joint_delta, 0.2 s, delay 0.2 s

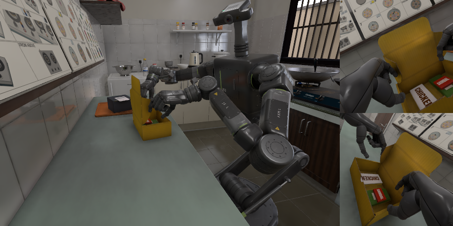R joints 77 53 -63 117 72 -45 15, 514 -86 911, 20 33 -92, 62 69 38, 27, tips 16 18 124, 15 77 125, 6 44 74, -10 40 66, -21 39 60. L joints 53 40 -43 137 15 -78 64, 504 95 929, 49 -30 -82, -85 4 -53, 28, tips 15 -16 124, 15 -76 125, 6 -44 74, -10 -41 66, -21 -39 60. Torso joints 183. Base. Camera 669 782 1169, -29 -90 -33, -95 31 -1

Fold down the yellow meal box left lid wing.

R495500498498496505497504t499497500i500500500m500500500r500500501l500500499 L451457424512217447543501t500500500i500500500m500500500l501500499 B500500500
